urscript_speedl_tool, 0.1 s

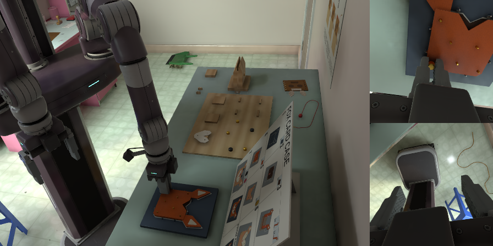R -382 525 589, 0 100 0, -66 0 -76, 94. L -137 712 662, 0 100 0, -28 0 -96, 11. Base. Camera 746, -6 59 81, 99 11 0

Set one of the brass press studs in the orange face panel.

speedl(in_tool([0.000, 0.000, 0.000, 0.00, 0.00, 0.00]), a=5) # right
rq_move(0) # right
speedl(in_tool([0.000, 0.000, 0.000, 0.00, 0.00, 0.00]), a=5) # left
rq_move(185) # left
set_base([0.000, 0.000, 0.00])
